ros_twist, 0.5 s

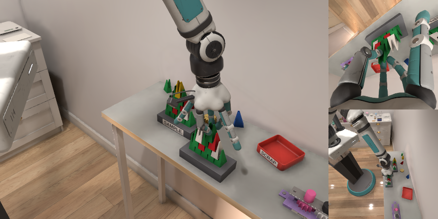R 601 81 149, 15 0 -99, 79 61 12, 17, tips 0 -16 147, 99 -32 141, 9 14 147, -9 13 146, -96 -32 142. Base. Camera 352 -503 652, 16 80 -58, 98 -20 -2

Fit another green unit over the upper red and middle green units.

twist: {linear: {x: 0.000, y: 0.000, z: 0.000}, angular: {x: 0.00, y: 0.00, z: 0.00}}
gripper: {position: 0.030}
thumb: {thumb_x: 0.000, thumb_y: -0.016, thumb_z: 0.000}
index: {index_x: 0.007, index_y: -0.001, index_z: -0.004}
middle: {middle_x: 0.009, middle_y: 0.009, middle_z: 0.000}
ring: {ring_x: -0.009, ring_y: 0.011, ring_z: 0.000}
little: {little_x: -0.019, little_y: -0.006, little_z: -0.015}
cmd_vel: {linear: {x: 0.000, y: 0.000}, angular: {z: 0.000}}
